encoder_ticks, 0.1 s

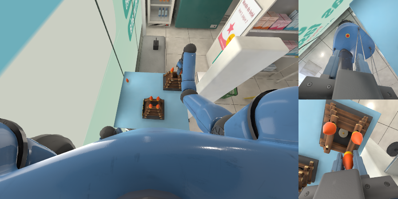R joints 12 35 73 0 -108 -32, 621 -330 183, 1 0 -100, 35 -94 0, 25. L joints -8 -44 136 0 -91 38, 172 204 84, 0 0 -100, 50 -86 0, 42. Torso joints 756. Base. Camera 91 -8 860, 41 -5 -91, -11 -99 0
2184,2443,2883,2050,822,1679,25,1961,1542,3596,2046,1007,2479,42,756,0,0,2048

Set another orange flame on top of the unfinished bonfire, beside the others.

2185,2443,2868,2050,836,1682,0,1962,1541,3596,2046,1008,2478,42,756,0,0,2048
